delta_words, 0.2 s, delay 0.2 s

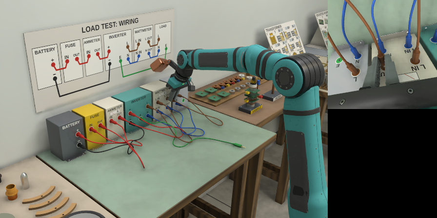R 41 642 1532, -30 91 28, -69 0 -73, 11. Camera 742, 0 42 91, 100 0 0

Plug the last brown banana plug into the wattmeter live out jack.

R left 11 away 10 tipaway 0 close 11
